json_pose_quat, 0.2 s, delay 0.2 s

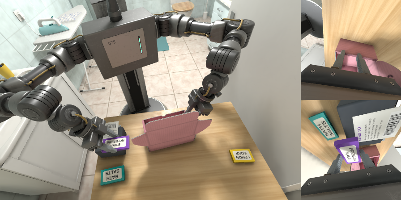R 543 -204 124, 21 43 -88, -96 28 -9, 54. L 540 148 81, -6 -38 -92, 99 -17 1, 36. Base. Camera 835 -93 645, -63 15 -76, 36 92 -12
{"right": {"position": [0.543, -0.204, 0.124], "rotation": [0.221, -0.592, 0.767, 0.109], "gripper": 0.054}, "left": {"position": [0.540, 0.148, 0.081], "rotation": [0.127, 0.750, 0.632, -0.147], "gripper": 0.036}, "base": [0.000, 0.000, 0.000]}

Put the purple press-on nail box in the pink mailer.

{"right": {"position": [0.518, -0.089, 0.119], "rotation": [0.212, -0.618, 0.747, 0.125], "gripper": 0.050}, "left": {"position": [0.540, 0.149, 0.072], "rotation": [0.123, 0.751, 0.633, -0.145]}, "base": [0.000, 0.000, 0.001]}
